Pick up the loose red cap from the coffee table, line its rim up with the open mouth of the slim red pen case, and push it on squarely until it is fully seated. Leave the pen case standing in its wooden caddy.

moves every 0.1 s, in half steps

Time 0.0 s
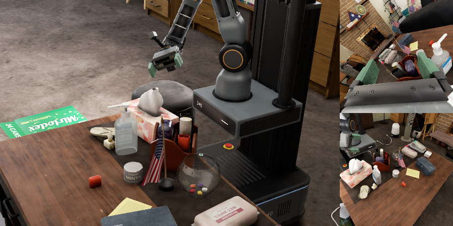C528 R505684684485507401411543516094e549605720

R500500500500500500492
R494504491503500499500
R486512477507500497483
R474516458512502496500
R462518439518506497486
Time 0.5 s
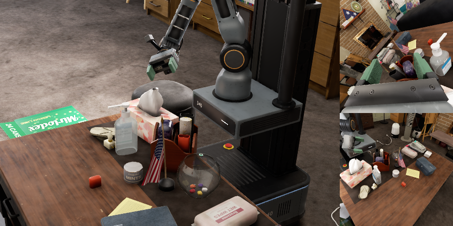C528 R501687677485514402413544520073e548605718

R454516422523510497500
R446512411527512498491
R443506405529516499500
R443502405527520498500
R443504405528522496500
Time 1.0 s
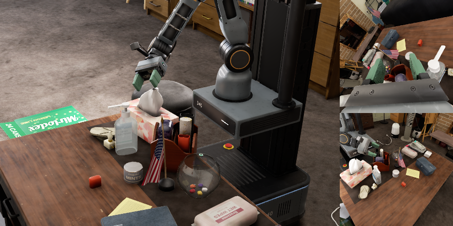C528 R487689654474537411418539541060e551604709

R442508406529522494500
R441516408527524493500
R442522411527524493500
R442532415529524494500
R442542418530524497500
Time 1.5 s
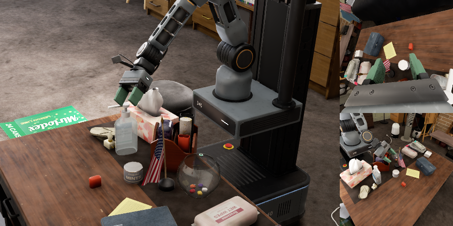C528 R471696631460560431430529565060e546607698

R444556426529524499500
R445568433529524499500
R447578442528522501500
R450586448524522503500
R457584460521518504500
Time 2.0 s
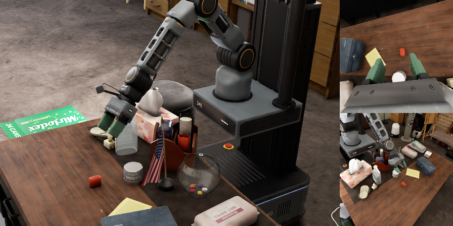C528 R458716615449574456445511583060e533620679

R464578471517514503500
R469572478511512505500
R469574481510510504500
R471578482507508504500
R477566488505506503500
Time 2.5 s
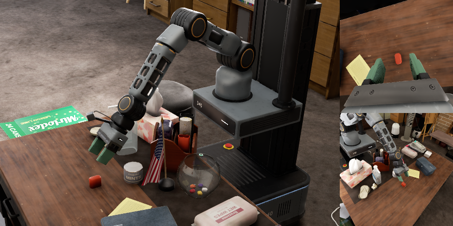C528 R450736610444576468452501588060e524637668

R484546492503504502500
R490522496
R497510498
R498504499
hold
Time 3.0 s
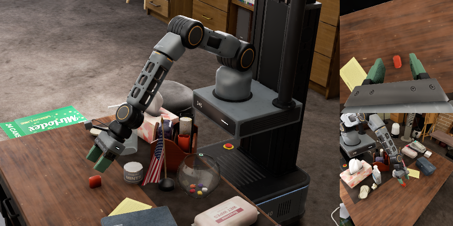C528 R448740609443576470453500588060e522643665

hold
hold
R493514493500498500500
R485530486500496500478
R485552486501494498500
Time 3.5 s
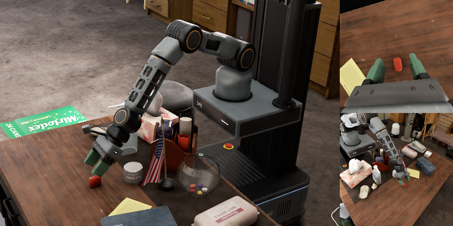C528 R446745607444576469452500588060e520646664

R489558491500494500500
R494554494
R498538496
R499518497
R500506500
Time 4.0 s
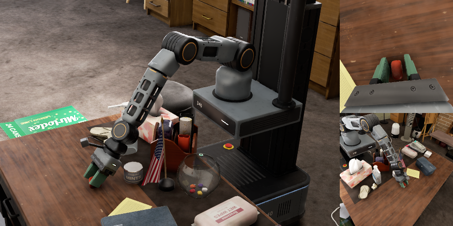C528 R445755606444576468450500587038e517656662

hold
R500500500500500500479
R500500500
hold
hold
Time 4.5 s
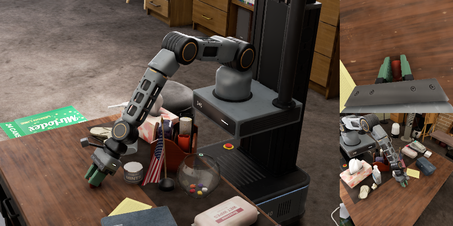C528 R445755606444576468450500587022e517656662

hold
R500500500500500500493
R500500500500500500504
hold
hold
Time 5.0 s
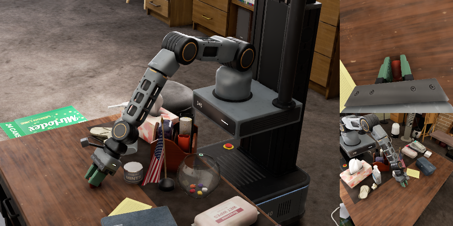C528 R445755606444576468450500587022e517656662

hold
hold
hold
hold
R502484504
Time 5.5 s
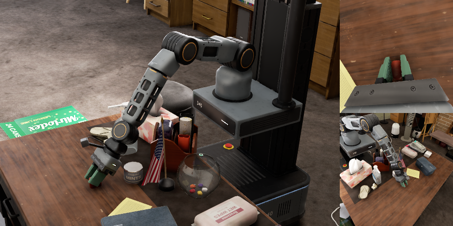C528 R445755606444576468450500587022e517656662

R504466509
R511448521500504500500
R520438533501510498500
R532428548500514500500
R543426557500518500500
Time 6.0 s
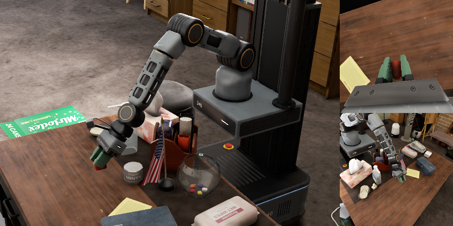C528 R451739614442576471456500590022e522641666

R555432559500522500500
R562436559501524498500
R571442557501524498500
R575446553501524498500
R582452546500526500500
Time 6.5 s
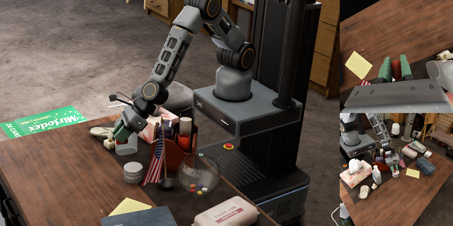C528 R468723628438577484476501597022e536621674

R588456540500526500500
R596460531501526498500
R599466523501526498500
R603476511501524498500
R605484501501524498500
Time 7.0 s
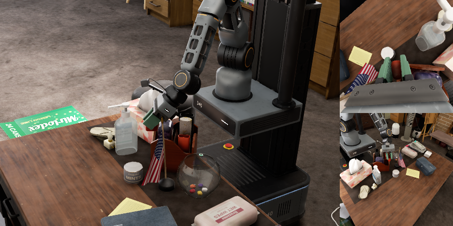C528 R493714634436576498498501600022e552611681

R606492487501522498500
R602502478501522498500
R589512470501518498500
R573518465500512500500
R553518467500506500500
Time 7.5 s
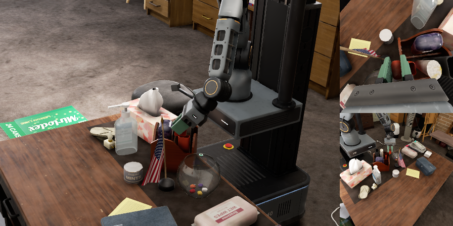C528 R516716627436576508513500599022e562611675

R533514476
R516508486
hold
R501502498
hold
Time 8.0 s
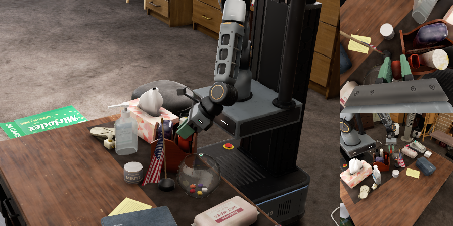C528 R519717625436576509514500599022e564613672

hold
hold
R498500518
R496502533
R495504546
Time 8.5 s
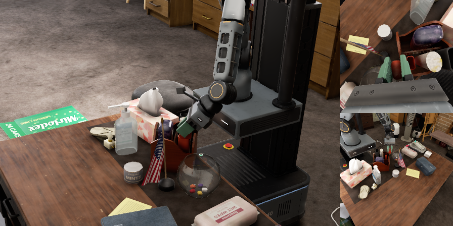C528 R519717629436576508513500599022e563612674

R495506551
R497508543500502500500
R497510531
R498510515
R500510504
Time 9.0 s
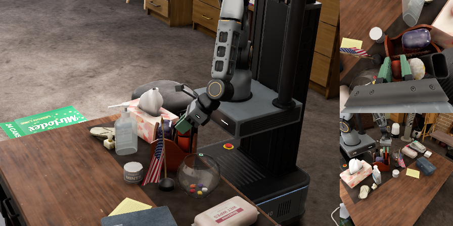C528 R518720637436576509514500599022e563610677

R500512500
R500512500
R500512500
R500518500
R500524500
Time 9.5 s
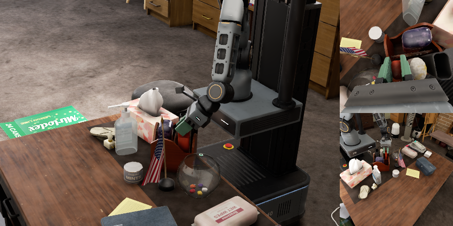C528 R518721637436576509514500599022e562611675

R500526500
R499528502
hold
hold
hold
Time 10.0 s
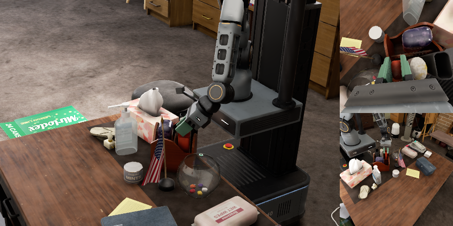C528 R518721637435576509514501599022e563611675

R497512501
R497502501501500498510
R498500499501500498505
hold
hold
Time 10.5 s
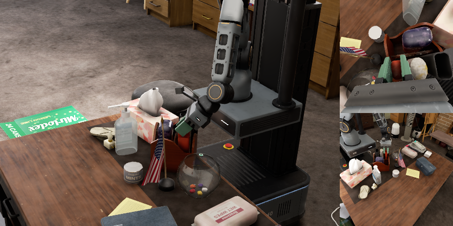C528 R518721637436576509514500599024e563611675

hold
hold
R500496500
R500482500
R500464500
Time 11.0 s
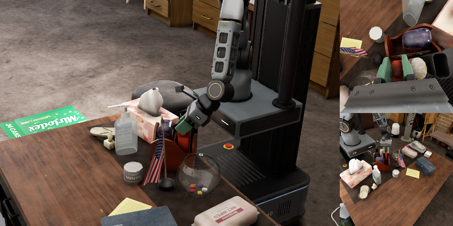C528 R518719637436576509514500599027e563610676

R504444500
R510430499500500500533
R524430491
R533440485
R535456481
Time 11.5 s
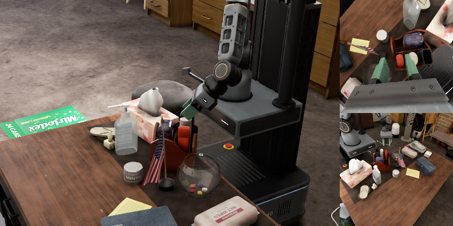C528 R523703635436576509514500599046e568605688

R528472484
R516488489
R505496496
hold
hold
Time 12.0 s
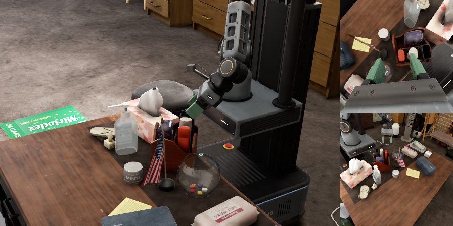C528 R526700633436576509514500599060e569604690

hold
hold
hold
hold
hold
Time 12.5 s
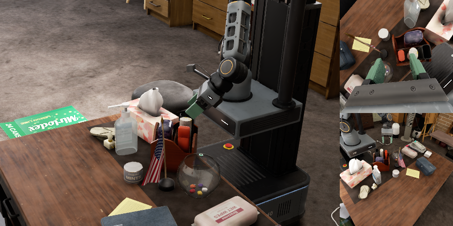C528 R526700633436576509514500599060e569604689

hold
hold
hold
hold
hold
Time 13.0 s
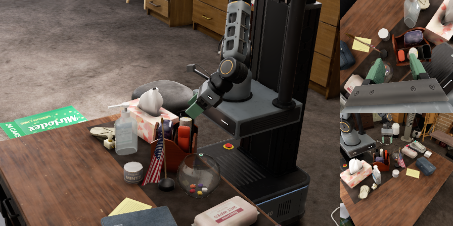C528 R526700633436576509514500599060e569604689

hold
hold
hold
hold
hold
